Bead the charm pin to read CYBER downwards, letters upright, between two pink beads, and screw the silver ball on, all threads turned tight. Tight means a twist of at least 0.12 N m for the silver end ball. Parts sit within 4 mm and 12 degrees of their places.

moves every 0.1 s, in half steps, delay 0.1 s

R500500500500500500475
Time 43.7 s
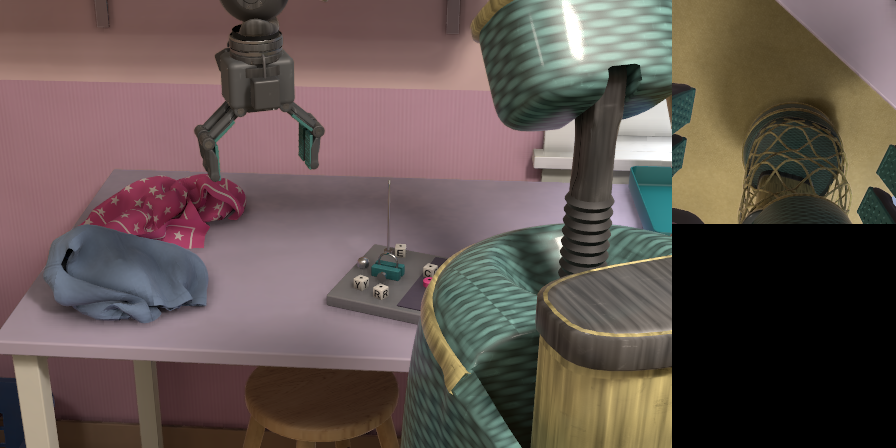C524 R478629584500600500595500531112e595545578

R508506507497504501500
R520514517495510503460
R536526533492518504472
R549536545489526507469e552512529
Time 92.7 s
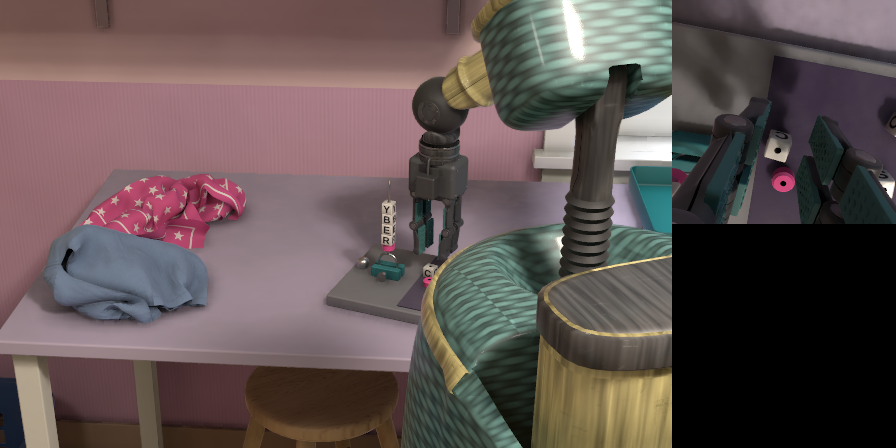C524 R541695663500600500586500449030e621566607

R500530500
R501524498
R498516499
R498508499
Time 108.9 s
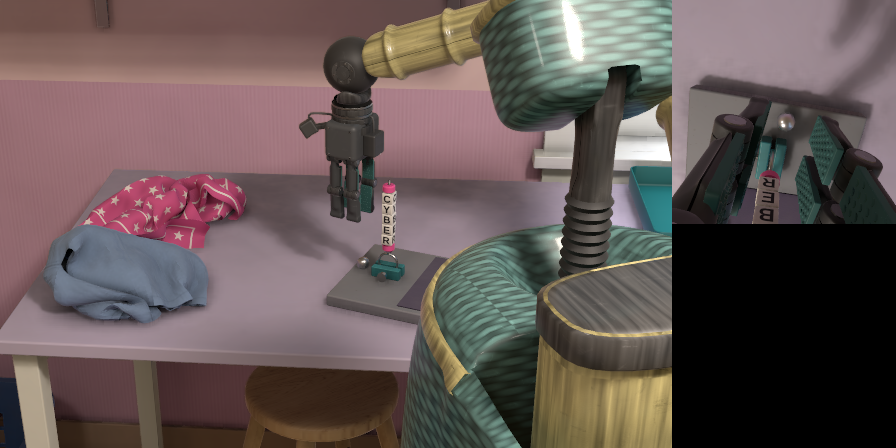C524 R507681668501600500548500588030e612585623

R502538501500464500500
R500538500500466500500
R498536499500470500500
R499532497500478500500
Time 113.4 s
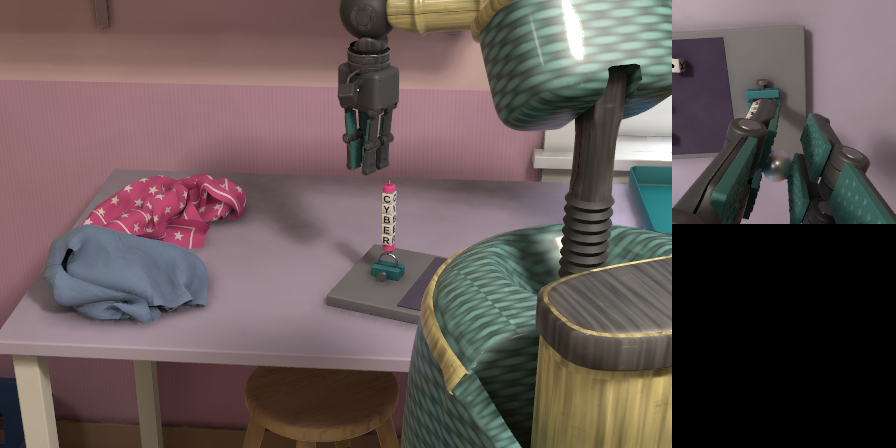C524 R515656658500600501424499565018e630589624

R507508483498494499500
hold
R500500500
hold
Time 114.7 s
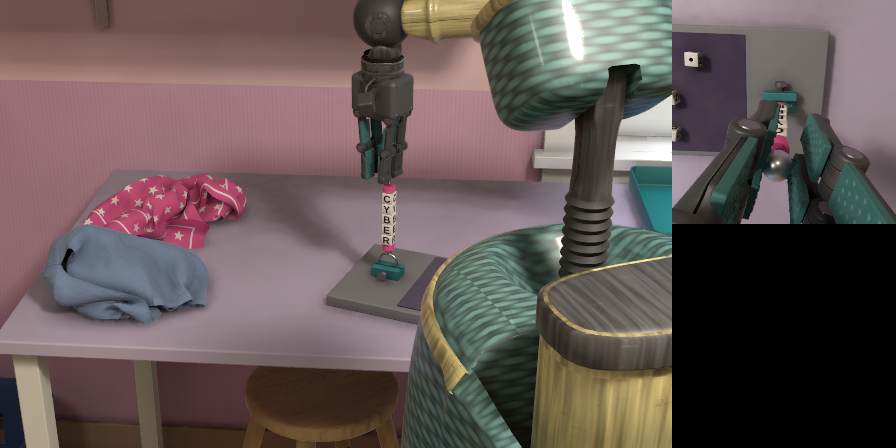C524 R519659658501600500422500562018e633590624

R500510500
R501510498
R501510498
R500510500
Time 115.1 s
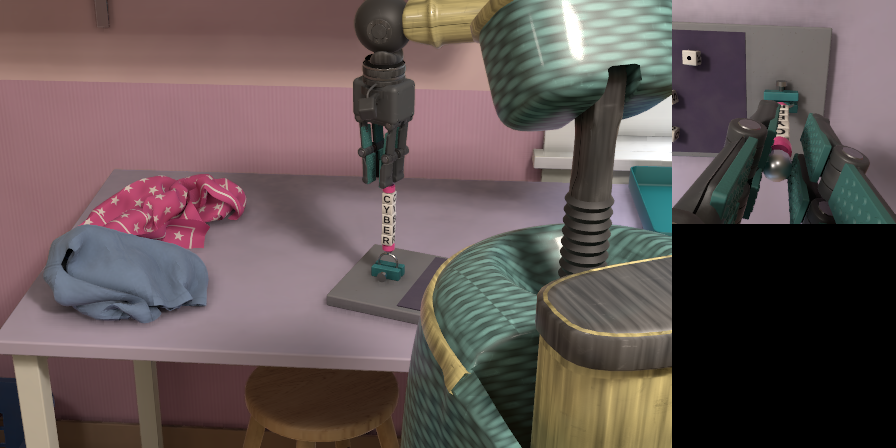C524 R519661658501600500422500562018e633591624

hold
hold
R500500500500500500511
hold
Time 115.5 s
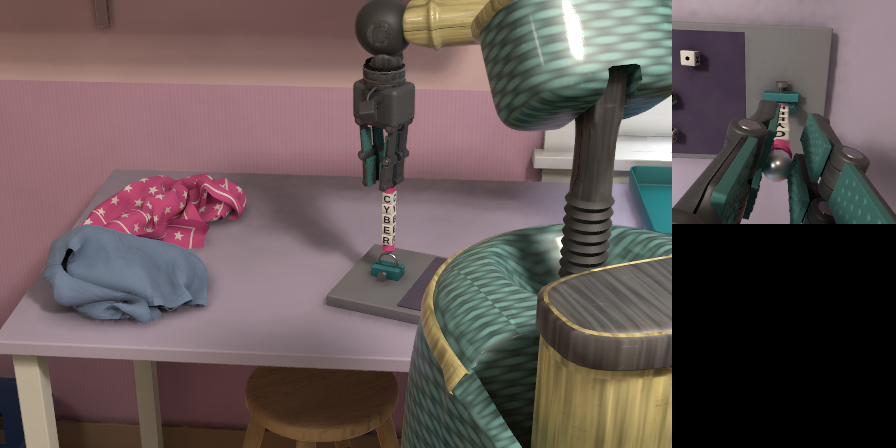C524 R519662658501600500422500562018e633591624

hold
hold
hold
R503500503
R509500511
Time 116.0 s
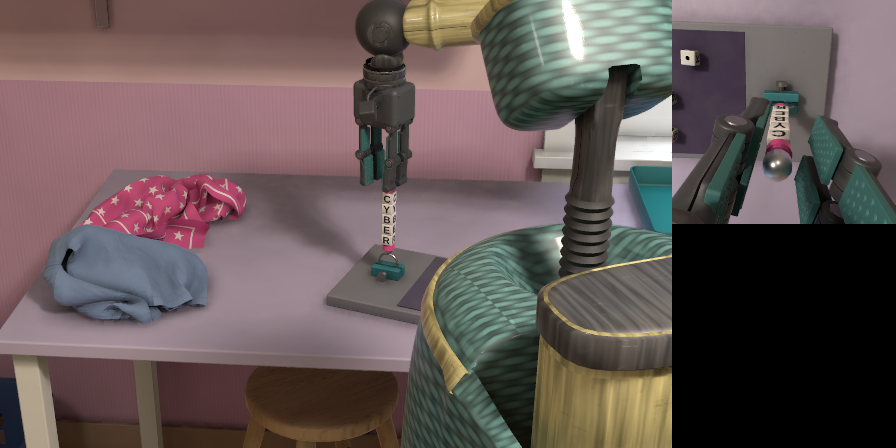C524 R519662658501600500422500562029e634591624

R512498514499500502500
R510498514e511512504
R506500508
R503500503
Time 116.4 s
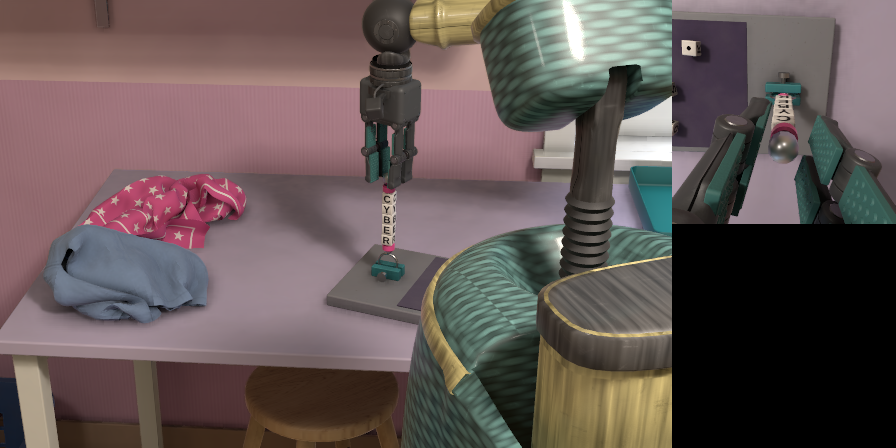C524 R522662661500600500422500562029e635592625

R500498500500500500483
hold
hold
R500500500
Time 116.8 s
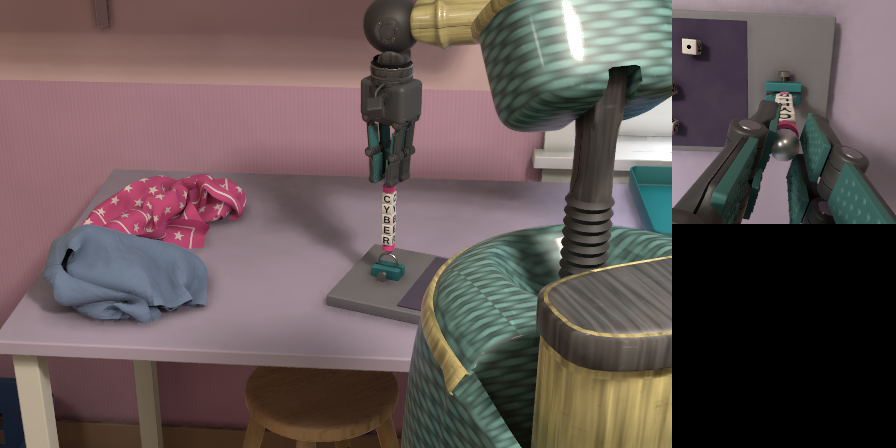C524 R522662661500600500422500562016e636593625

hold
hold
R500502500500500500494
hold
hold
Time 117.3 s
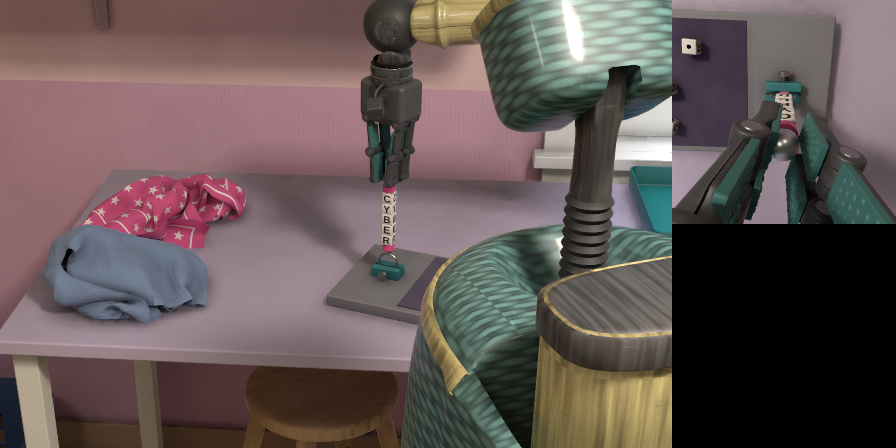C524 R522662661500600500422500562016e636593625

R500502500500524500500
R500502500500552500500
R500502500500578500500e492474487
R500502500500596500500
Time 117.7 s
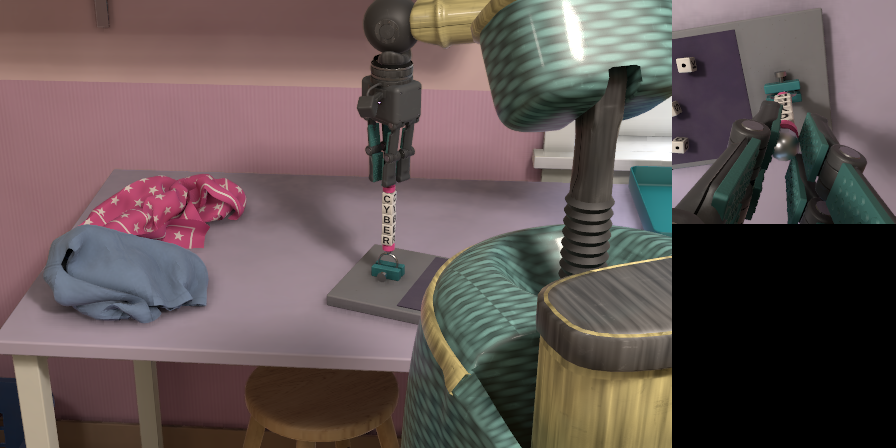C524 R522662661500600500448500585016e635589623

R500502500500602500500e484462478
R500502500501604498500
R500502500498606499500e481460475
R500502500498606499500
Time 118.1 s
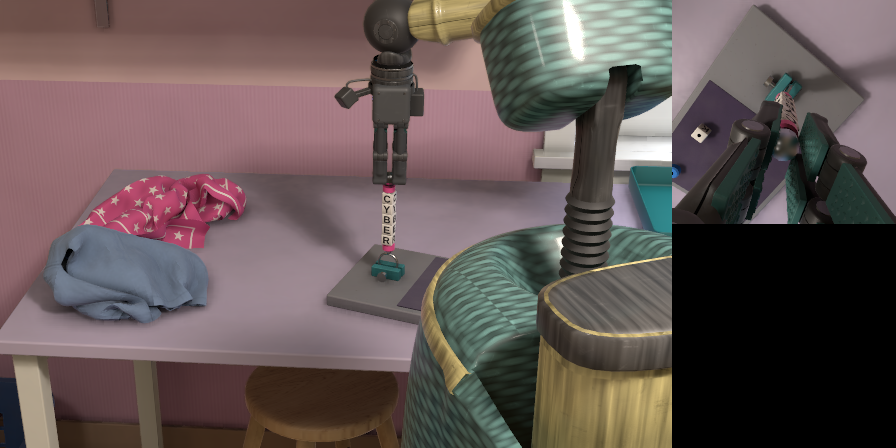C524 R522662661500600500514500599015e632582619

R500502500500604500500e476458471
R500502500501604498500
R500502500500604500500e469456467
R500502500500606500500
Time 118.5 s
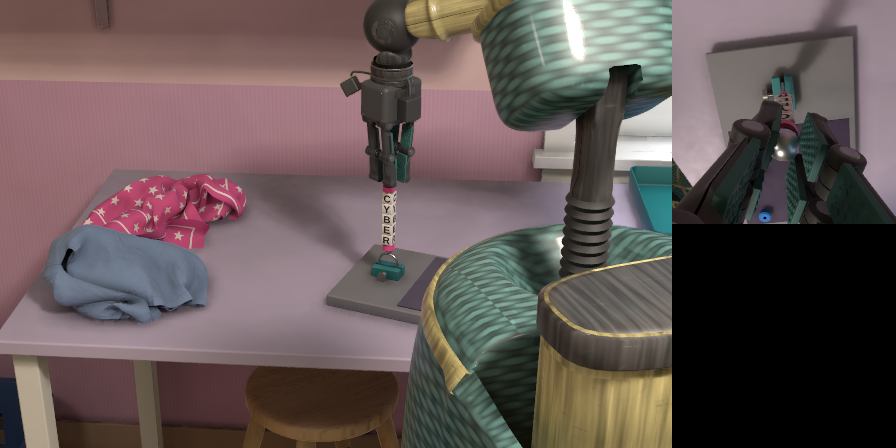C524 R522662661499600500586500552015e626571611

R500502500500606500500e464456463
R500502500498606499500
R500502500498604499500e455456458
R500502500501604498500e452458455
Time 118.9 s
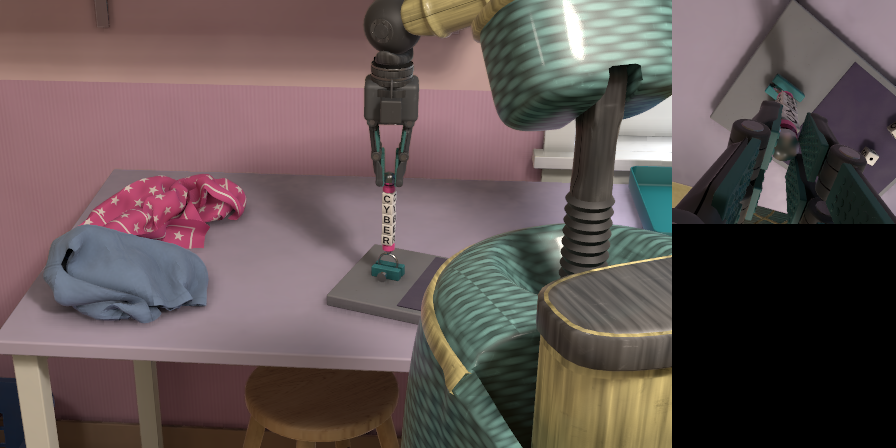C524 R522662661499600500597501475015e617561602

R500502500501606498500
R500502500501606498500e440460451
R500502500501604498500
R500502500501604498500
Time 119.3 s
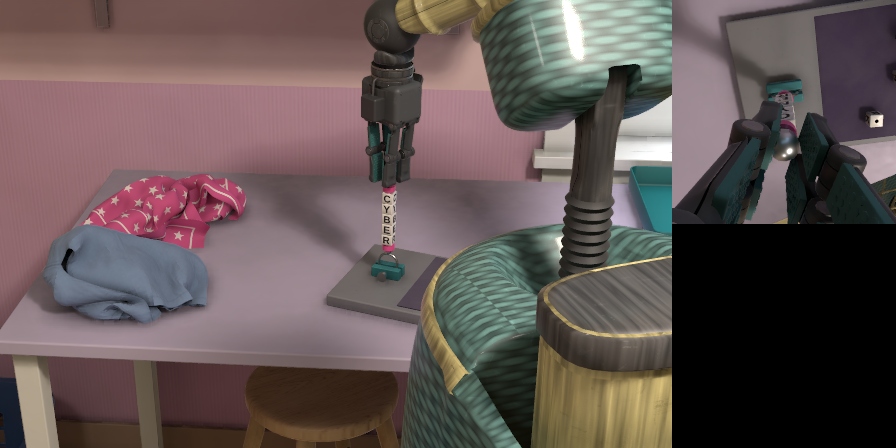C524 R522662661499600500550500413015e605553591

R500502500501604498500e431472448
R500502500500606500500
R500502500500606500500
R500504500499602497500
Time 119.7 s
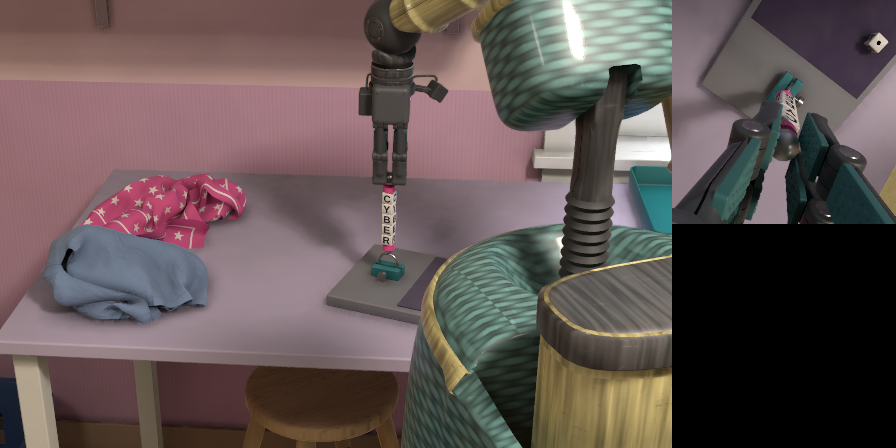C524 R522662661499600500473500404015e590547580

R500504500499584497500e411490444
R500504500501562498514e412496446
R500502500501534498500
hold
